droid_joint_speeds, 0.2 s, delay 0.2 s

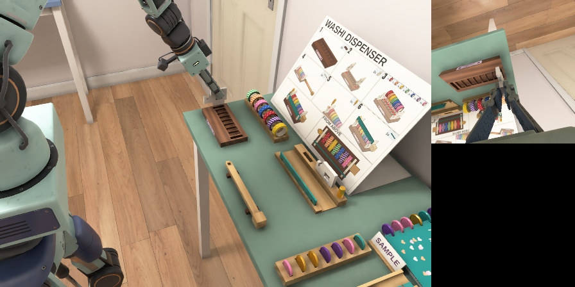R joints -43 47 0 106 -76 21 115, 516 326 80, 49 0 -87, 1 100 0, 7. Torso joints 442. Base. Camera 212 -503 672, 25 70 -67, 94 -34 0

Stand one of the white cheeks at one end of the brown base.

[0.08, 0.08, 0.09, -0.10, 0.13, 0.07, -0.19, 1.00, 0.000, 0.000, 0.000, 0.00]
